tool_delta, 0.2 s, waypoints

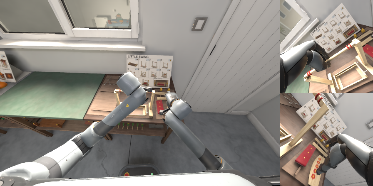R 195 523 384, 16 95 27, -7 -26 96, 94, tips 17 -8 123, 29 102 125, 6 102 125, -13 40 66. L -32 421 401, -3 99 14, -2 13 -99, 6, tips 17 -35 124, 24 -57 125, 6 -58 124, -14 -43 56. Base. Camera 1417, 0 74 67, 100 0 0

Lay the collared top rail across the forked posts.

R500500500500500500499t500500501i500499500m500500500r500500500 L501505501500501496494t502487496i499508497m500504498r500500500
